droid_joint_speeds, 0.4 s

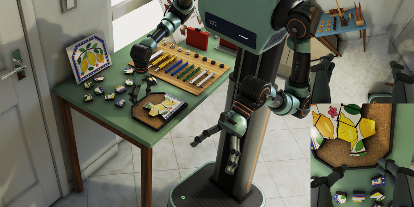R joints -34 33 119 27 -81 7, 245 -342 58, 0 0 -100, 99 14 0, 70, tips 0 -44 146, 12 43 147, -12 43 147. L joints -11 6 140 3 -83 89, 470 249 299, 71 1 -70, -6 -100 -7, 126, tips 0 75 145, 12 -74 147, -12 -74 147. Torso joints 859. Base. Camera 1134 708 1130, -53 -57 -63, -74 67 2

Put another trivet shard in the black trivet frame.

[0.10, 0.38, -0.20, 0.34, 0.16, -1.72, 0.44, 0.000, 0.000, 0.000, 0.000, 0.000, 0.000, 0.000, 0.000, 0.000, 0.00, 0.00, 0.00, 0.00, 0.00, 0.00, 0.00, 0.000, 0.000, 0.000, 0.000, 0.000, 0.000, 0.000, 0.000, 0.000, 0.000, 0.000, 0.000, 0.000]
